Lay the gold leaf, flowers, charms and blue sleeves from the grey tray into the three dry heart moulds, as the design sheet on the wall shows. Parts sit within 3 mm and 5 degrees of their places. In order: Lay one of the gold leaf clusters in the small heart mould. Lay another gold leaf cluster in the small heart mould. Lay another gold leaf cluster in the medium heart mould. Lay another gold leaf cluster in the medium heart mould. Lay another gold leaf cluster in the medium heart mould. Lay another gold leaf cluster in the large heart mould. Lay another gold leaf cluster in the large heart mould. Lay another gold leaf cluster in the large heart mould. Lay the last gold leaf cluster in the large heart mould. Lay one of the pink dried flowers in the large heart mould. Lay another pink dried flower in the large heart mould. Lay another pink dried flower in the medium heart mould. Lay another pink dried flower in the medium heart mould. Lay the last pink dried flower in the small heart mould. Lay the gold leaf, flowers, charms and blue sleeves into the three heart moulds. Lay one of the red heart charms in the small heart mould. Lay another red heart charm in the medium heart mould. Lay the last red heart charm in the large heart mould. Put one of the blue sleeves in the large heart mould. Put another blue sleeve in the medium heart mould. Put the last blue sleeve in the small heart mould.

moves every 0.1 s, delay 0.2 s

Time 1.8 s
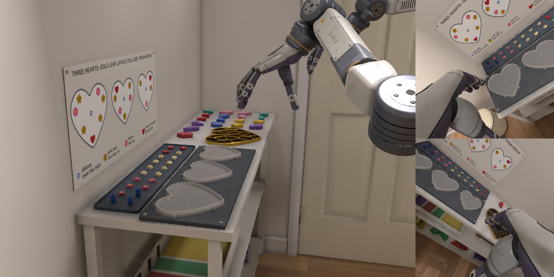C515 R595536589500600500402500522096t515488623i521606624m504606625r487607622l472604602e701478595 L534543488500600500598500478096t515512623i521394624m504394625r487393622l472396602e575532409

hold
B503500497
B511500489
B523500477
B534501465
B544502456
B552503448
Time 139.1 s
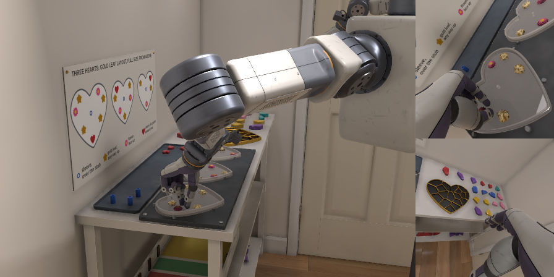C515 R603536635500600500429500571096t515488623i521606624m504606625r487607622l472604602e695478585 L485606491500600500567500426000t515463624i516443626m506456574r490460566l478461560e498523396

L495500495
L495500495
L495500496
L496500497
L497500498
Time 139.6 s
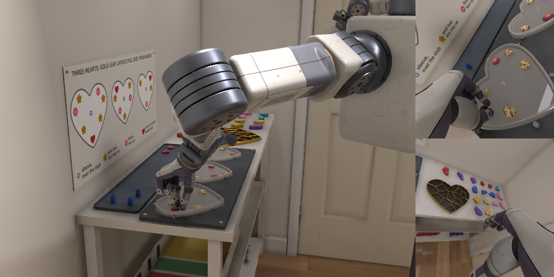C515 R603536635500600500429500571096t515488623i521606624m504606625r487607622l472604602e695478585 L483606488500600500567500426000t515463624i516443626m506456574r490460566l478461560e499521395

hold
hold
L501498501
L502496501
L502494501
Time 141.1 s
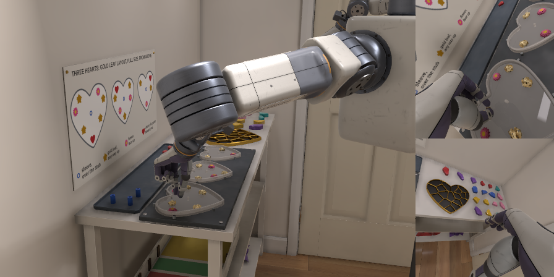C515 R602536636500600500429500571096t515488623i521606624m504606625r487607622l472604602e695478585 L481601497500600500561500421000t515463624i516443626m506456574r490460566l478461560e496526399

hold
L500505499
L501510499
L501511499
L500509499
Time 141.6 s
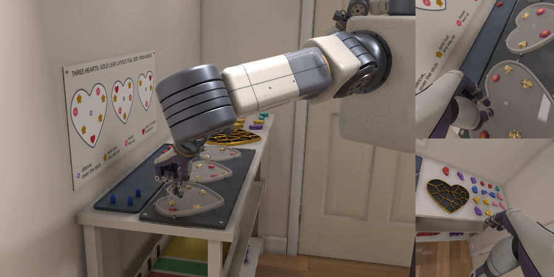C515 R603536636500600500429500571096t515488623i521606624m504606625r487607622l472604602e695478585 L481602498500600500561500421000t515463624i516443626m506456574r490460566l478461560e496526399

L499506499
L498503499
L496502497
L494501495
L493500494
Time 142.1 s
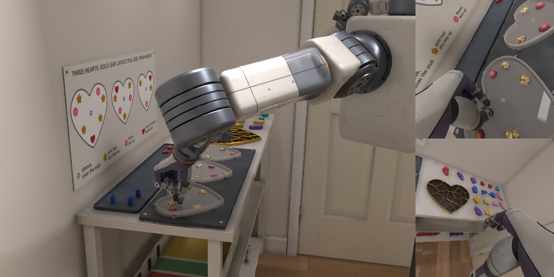C515 R603536635500600500429500571096t515488623i521606624m504606625r487607622l472604602e695478585 L481606497500600500561500421000t515463624i516443626m506456574r490460566l478461560e496528400

L492500494
L492500495
L493500495
L495500496
L497500497
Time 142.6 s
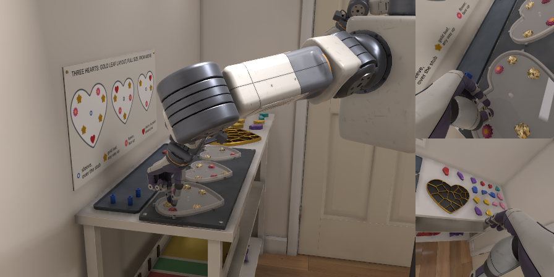C515 R603536635500600500429500571096t515488623i521606624m504606625r487607622l472604602e695478585 L477606494500600500561500421000t515463624i516443626m506456574r490460566l478461560e497526398

hold
hold
L501498501
L502496502
L502493502
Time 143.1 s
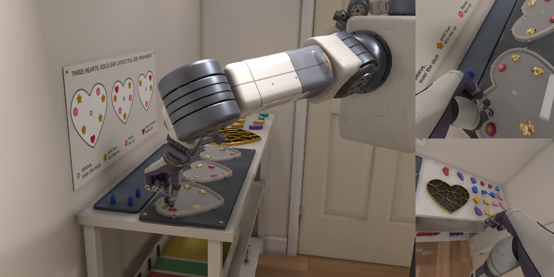C515 R603536635500600500429500571096t515488623i521606624m504606625r487607622l472604602e695478585 L476606493500600500561500421000t515463624i516443626m506456574r490460566l478461560e497525398

L500490500
L495485496
L491483493
L488488491
L488496491
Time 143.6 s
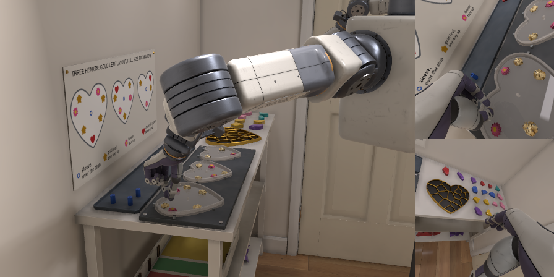C515 R603536636500600500429500571096t515488623i521606624m504606625r487607622l472604602e695478585 L475600493500600500561500421000t515463624i516443626m506456574r490460566l478461560e498523397

L491500493
hold
hold
hold
B500500496
B500500485
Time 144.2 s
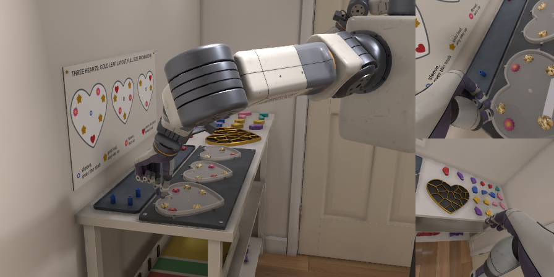C515 R602536635500600500429500571096t515488623i521606624m504606625r487607622l472604602e695478585 L471598490500600500561500421000t515463624i516443626m506456574r490460566l478461560e500519394

B500500469
B500500454
B500500442
B500500433
B500500431
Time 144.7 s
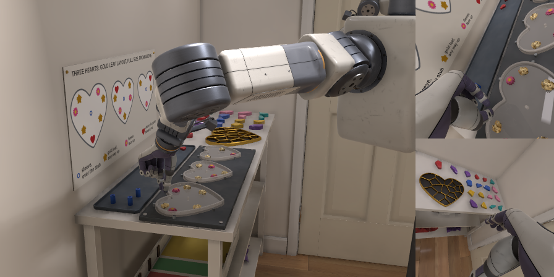C515 R615536636500600500435500576096t515488623i521606624m504606625r487607622l472604602e704478578 L472598502500600500554500416000t515463624i516443626m506456574r490460566l478461560e493519404

B500500432
B500500437
L500500500 B500500446
B500500460
B500500474
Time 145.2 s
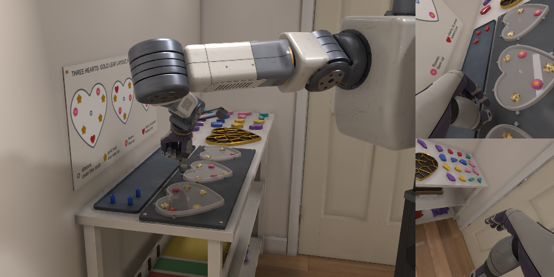C515 R655536631500600500456500590096t515488623i521606624m504606625r487607622l472604602e725478552 L482598537500600500531500405000t515463624i516443626m506456574r490460566l478461560e478519437

hold
hold
Lt500501500i500499499 B500500500
L499499504500499500500t500513500i499487499
L498497508500498500500t500514501i499486500
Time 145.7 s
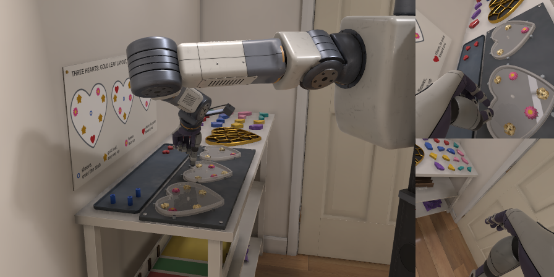C515 R667536627500600500464500593096t515488623i521606624m504606625r487607622l472604602e731478542 L488598548500600500524500403000t515463624i516443626m506456574r490460566l478461560e475519449

L495497516500497500500t500512500
L492498524500496500500
L488499535500495500500
L485500543500495500500
L484500550500495500500
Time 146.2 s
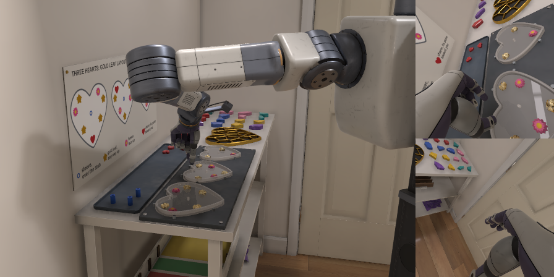C515 R668536626500600500464500593096t515488623i521606624m504606625r487607622l472604602e731478542 L486597554500600500527500404019t515477624i515430626m506456574r490460566l478461560e473524453

L483500553500495500500
L483500553500496500500
L482500553501496501500e505518548
L482499553501495501500e508515550
L482499554501495501500e511513552
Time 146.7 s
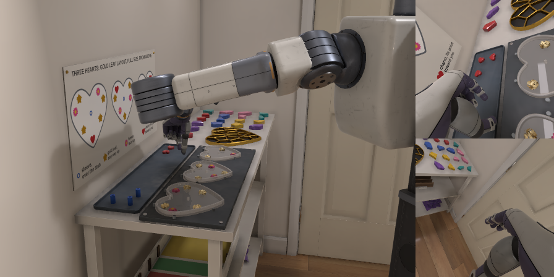C515 R667536627500600500464500593096t515488623i521606624m504606625r487607622l472604602e731478542 L477597580501600499535499406019t515477624i515430626m506456574r490460566l478461560e473539475

L483501553500495501500
L483502553500495501500
L484504547501495501500
L486507540501495501500
L490509528501496501500
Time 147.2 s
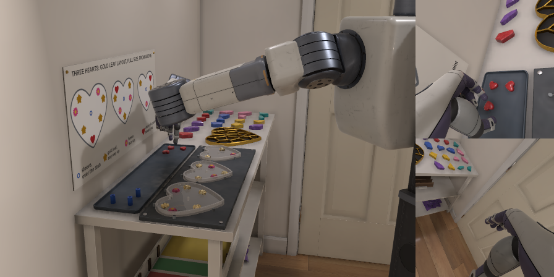C515 R667536627500600500464500593096t515488623i521606624m504606625r487607622l472604602e731478542 L468598607501600499543499410019t515477624i515430626m506456574r490460566l478461560e479545503

L493509518501497501500
L495505508
L498502503
hold
hold
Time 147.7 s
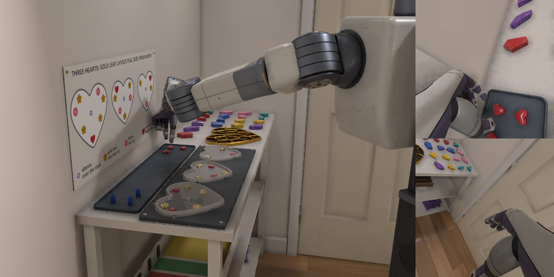C515 R668536627500600500464500593096t515488623i521606624m504606625r487607622l472604602e731478542 L463601621501600500549500413019t515477624i515430626m506456574r490460566l478461560e487547518

L502507501500499500500
L504514502499499500500
L504517502499499500500
L502513501
L501509501
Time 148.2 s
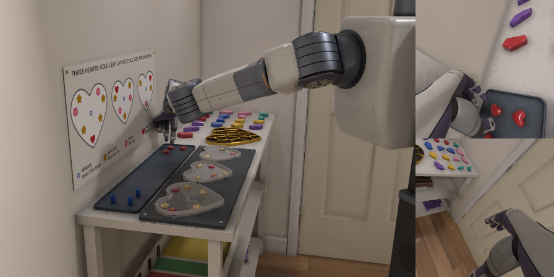C515 R668536626500600500464500593096t515488623i521606624m504606625r487607622l472604602e731478542 L464604622500600500549499413019t515477624i515430626m506456574r490460566l478461560e489548519

L500505500
L500503500
hold
hold
Lt501495500i500505500
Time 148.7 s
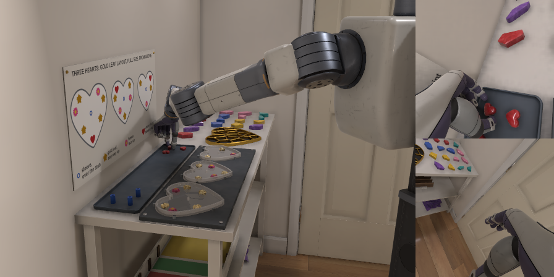C515 R668536626500600500464500593096t515488623i521606624m504606625r487607622l472604602e731478542 L464608622500600500550500413019t515477624i515430626m506456574r490460566l478461560e490550520

hold
Lt500495500i500506500
Lt500496500i500507499
Lt500497500i501508499
Lt500497500i501508499
Lt500501500i500503499
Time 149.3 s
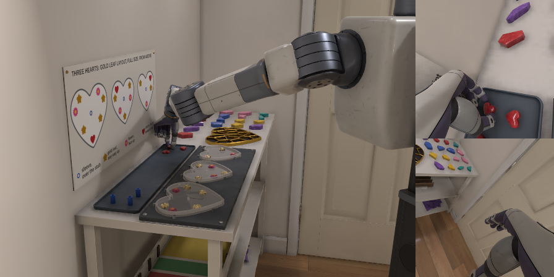C515 R668536627500600500464500593096t515488623i521606624m504606625r487607622l472604602e731478542 L464608622500600500550500413013t515472624i515432626m506456574r490460566l478461560e490550520

Lt500499500i500504499m500500498r500500499l501500499
L500501499t500497499i500505499m500500497r500500498l501500498
L500497499t500496499r500500497
L500493499m500500498l500500498
L500490500500497500500r500499498
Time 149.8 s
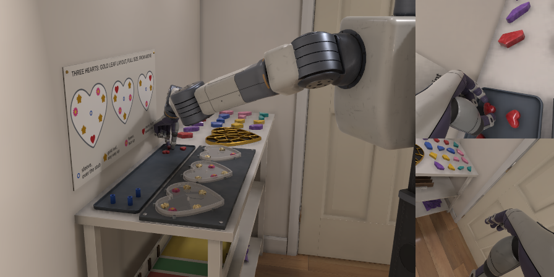C515 R668536627500600500464500593096t515488623i521606624m504606625r487607622l472604602e731478542 L464608622500600500550500413011t515471624i515435626m506456573r490460565l479461559e490550520

L500489500500494500500m500500499
L502489501500489500500
L503488500500484500500e500493504
L506488499500481500500
L508489497500480500500
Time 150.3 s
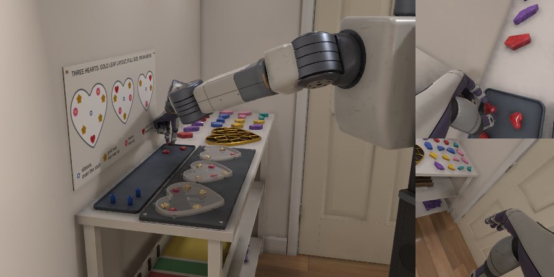C515 R667536627500600500464500593096t515488623i521606624m504606625r487607622l472604602e731478542 L464604622500600499558499418010t515471624i515436626m506456571r490459562l479461557e489548520

L512491496500480500500
L514491496500480500500
L517493495500480500500
L519496495499480500500
L520499494499480500500
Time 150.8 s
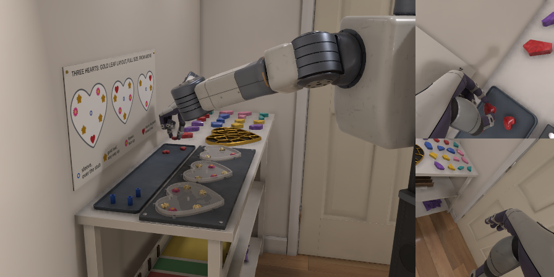C515 R668536626500600500464500593096t515488623i521606624m504606625r487607622l472604602e731478542 L469598620500600500583500444010t515471624i515436626m506456571r490459562l479461557e490547522

L521499494500480500500
L521500493500480500500
L521501494499481500500e512501513
L521501494499480500500
L520500494499480500500
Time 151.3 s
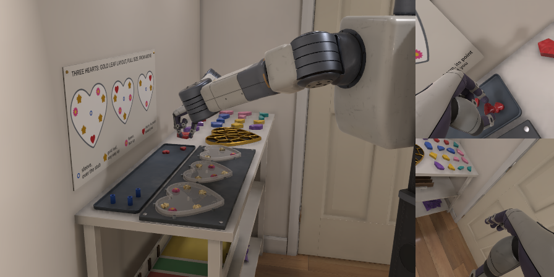C515 R668536627500600500464500593096t515488623i521606624m504606625r487607622l472604602e731478542 L480597617500600501597500477010t515471624i515436626m506456571r490459562l479461557e496549527

L521501493499480500500
L520501493499480500500
L519501494500481500500
L517502495500480500500
L515503495499480500500
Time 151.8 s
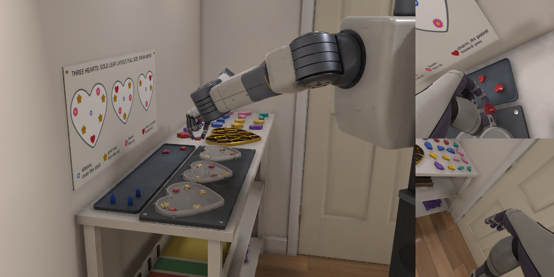C515 R668536627500600500464500593096t515488623i521606624m504606625r487607622l472604602e731478542 L491597614500600500599500514010t515471624i515436626m506456571r490459562l479461557e503551535

L514504496499480500500
L513503497500480500500e515494513
L511503497500480500500e509484513
L508502497500480500500e507480514
L506503498500481500500e509482512
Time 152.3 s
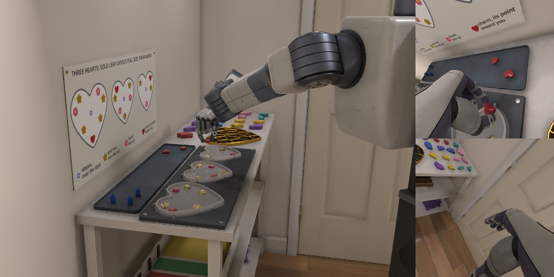C515 R668536627500600500464500593096t515488623i521606624m504606625r487607622l472604602e731478542 L499599611500600500587500548010t515471624i515436626m506456571r490459562l479461557e512551541

L505502499500485500500e510488510
L504502499500489500500e509493508
L502501499499494499500
hold
hold
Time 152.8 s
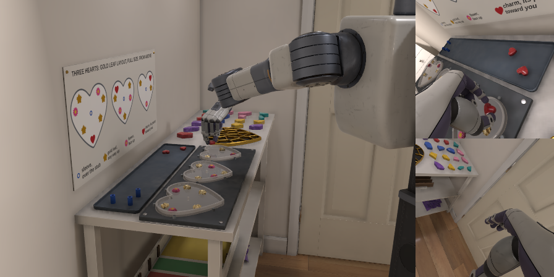C515 R668536627500600500464500593096t515488623i521606624m504606625r487607622l472604602e731478542 L502600610499600500569500572010t515471624i515436626m506456571r490459562l479461557e517543547

hold
L501506500501503500500
L502512500501505500500
L501513500500504500500
L500509500
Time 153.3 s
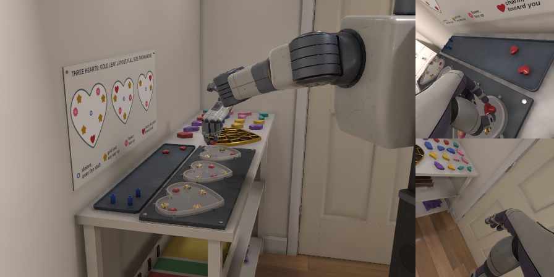C515 R668536627500600500464500593096t515488623i521606624m504606625r487607622l472604602e731478542 L503601610500600500569500573010t515471624i515436626m506456571r490459562l479461557e517544547

L499506500500501500500
L498504500t500497499i500502499
Lt500499500i500501500
Lt500501500i500499500
Lt500502500i500497500
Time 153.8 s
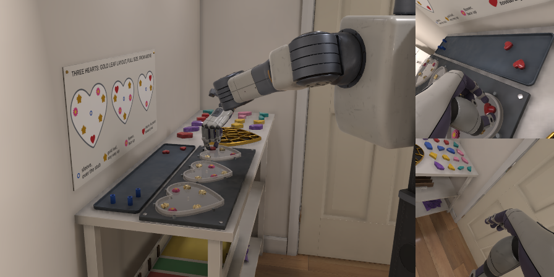C515 R668536627500600500464500593096t515488623i521606624m504606625r487607622l472604602e731478542 L502606610500600500572500570010t515471624i515436626m506456571r490459562l479461557e517546547

Lt500502500
hold
Lt500499500
L500497500
L500493500i499498501
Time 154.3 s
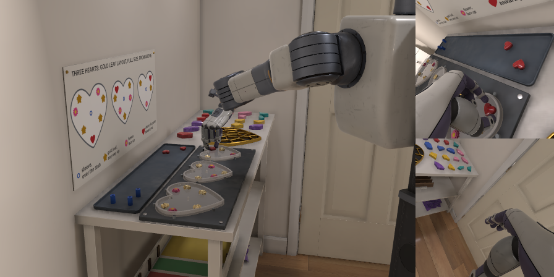C515 R668536627500600500464500593096t515488623i521606624m504606625r487607622l472604602e731478542 L502606610500600500572500570013t515474624i515435625m506456571r490459562l479461557e518546547

L500487500i499497500
L500483499i500499500m500500501r500500501l500500501
L503485498m500500502r500500502l500500502e490489499
L504491496i500501500e488485498
L503496496m500500502r500500502
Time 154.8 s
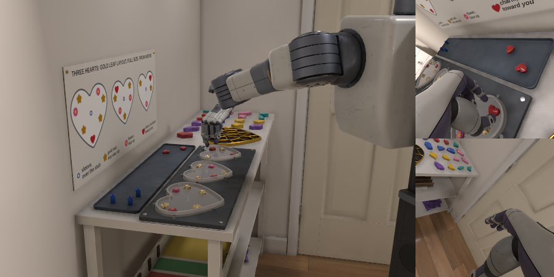C515 R667536627500600500464500593096t515488623i521606624m504606625r487607622l472604602e731478542 L502601610500600500572500570013t515473624i515432626m506456571r490459563l479461557e516544546

Lm500500502l500500501
hold
Lr500501501
L499500500t500505500i500496500
L497498501500503500500l501500500
L492497503500506500500t500504500
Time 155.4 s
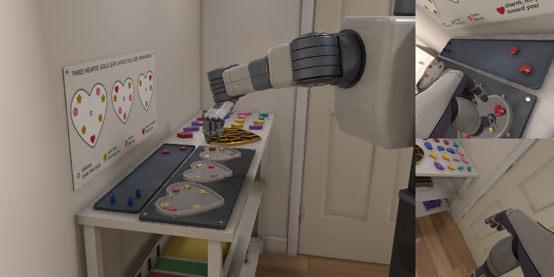C515 R668536627500600500464500593096t515488623i521606624m504606625r487607622l472604602e731478542 L504598609500600500572500570013t515473624i515433626m506457574r490459565l478461559e512540546

L485497505500509501500
L477498507500511501500
L468500511500513500500
L461501514500513500500
L460504513500513500500
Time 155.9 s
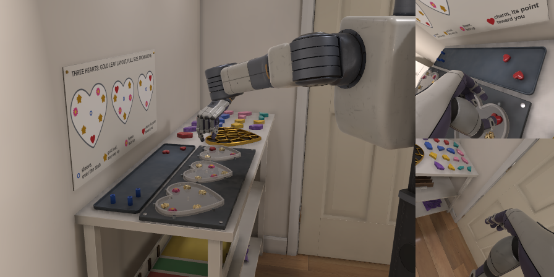C515 R668536627500600500464500593096t515488623i521606624m504606625r487607622l472604602e731478542 L498597611499600500580500561020t515477624i515429626m506456574r490460566l479461559e510539545

L463507512500512500500
L473509509501510500500
L483509507501508501500
L492506503
L498503501
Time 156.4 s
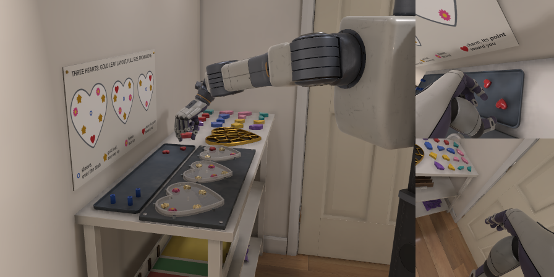C515 R667536627500600500464500593096t515488623i521606624m504606625r487607622l472604602e731478542 L479600617501600500591500542020t515477624i515429626m506456574r490460566l479461559e511537546

hold
L500500500500500500500
hold
hold
L499507503
L498514505501500499500
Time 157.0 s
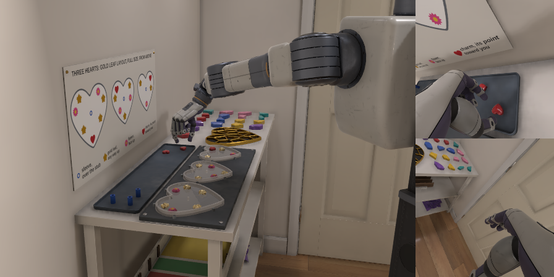C515 R668536627500600500464500593096t515488623i521606624m504606625r487607622l472604602e731478542 L477601618500600500592500538020t515477624i515429626m506456574r490460566l479461559e512538546

L499516505
L499513503
L500509501
L500506499
hold
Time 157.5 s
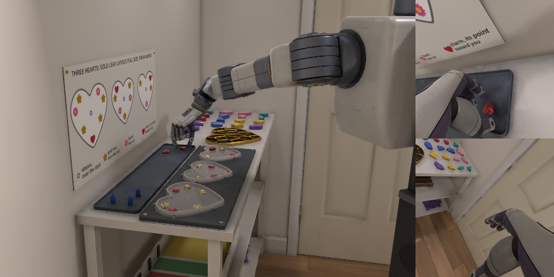C515 R668536627500600500464500593096t515488623i521606624m504606625r487607622l472604602e731478542 L476608619501600501592499538020t515477624i515429626m506456574r490460566l479461559e519540550

hold
hold
Lt500494500i500506500
hold
Li500507500
Lt500495500i500508499
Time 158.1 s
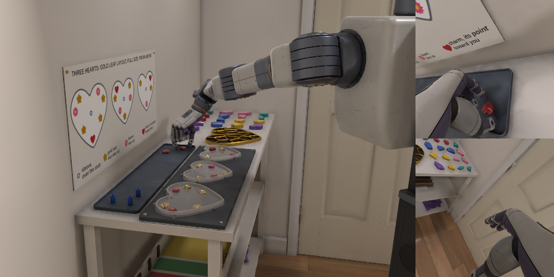C515 R668536626500600500464500593096t515488623i521606624m504606625r487607622l472604602e731478542 L476608619500600501592499538016t515475624i515430626m506456574r490460566l479461559e520540550

Lt500496500i501509499
Lt500496500i501508499
Lt500498499i501506498r500500499
Lm500500498r500499498l500500499
L501499501i500504499m500500497l500500498
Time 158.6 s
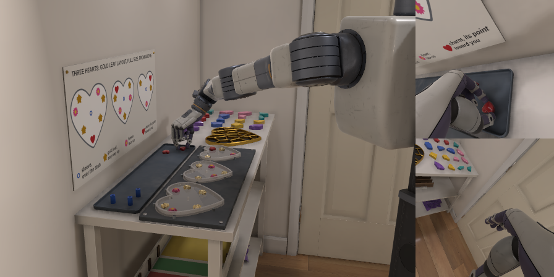C515 R668536626500600500464500593096t515488623i521606624m504606625r487607622l472604602e731478542 L476608619500600501592500539009t515470625i515436626m506456574r490460566l479461559e520540550

L500495501r500499498
L499492500500501500500
L499493500500502500500
L499495500500506500500
L500496500500512500500
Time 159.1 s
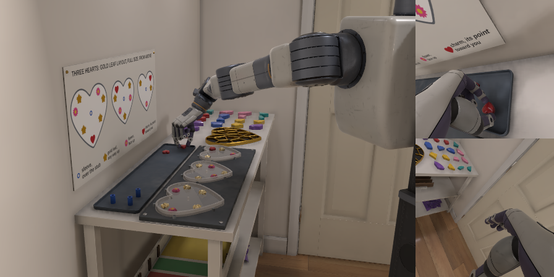C515 R668536627500600500464500593096t515488623i521606624m504606625r487607622l472604602e731478542 L476606619500600501593499538010t515471624i515437626m507456571r490459563l479461557e518540549

L500497499499516500500e470497481
L500497499500519499500
L500496500500520499500
L499496499500520500500
L499497499500520500500
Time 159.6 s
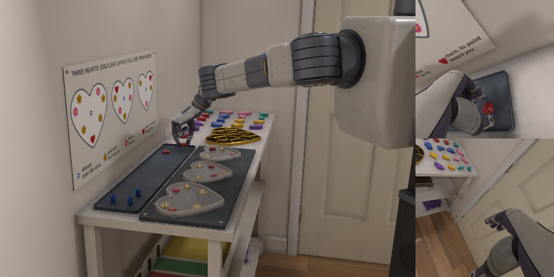C515 R667536627500600500464500593096t515488623i521606624m504606625r487607622l472604602e731478542 L476604619501600500599499513010t515471624i515437626m507456571r490459563l479461557e506539542

L499497499500520500500
L499497498500520500500
L498498497500519500500
L498499497500519499500e483494481
L498500497501520499500
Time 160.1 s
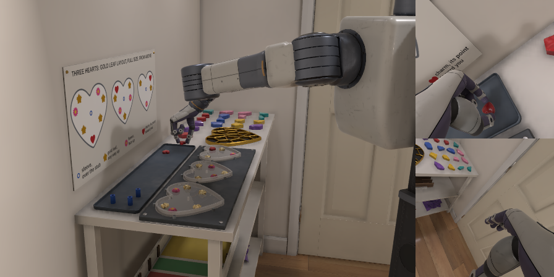C515 R668536627500600500464500593096t515488623i521606624m504606625r487607622l472604602e731478542 L476603619500600499597500476010t515471624i515437626m507456571r490459563l479461557e494538532

L498500497501520500500
L498500497500519500500
L498500498500519500500
L498501498500520500500
L498502498500520500500
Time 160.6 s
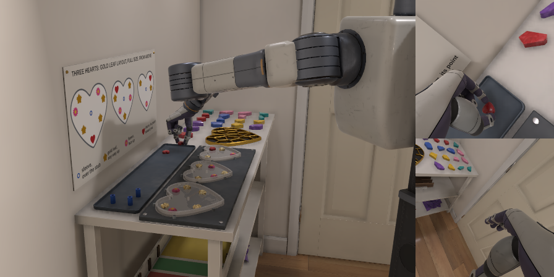C515 R667536626500600500464500593096t515488623i521606624m504606625r487607622l472604602e731478542 L475602617500600499582500443010t515471624i515437626m507456571r490459563l479461557e486536522

L499501498501520499500
L499501498501520499500
L499501498500520500500e494496490
L499501498500520500500t501497499m500500499r500500499l500499499
L499501499501519500500
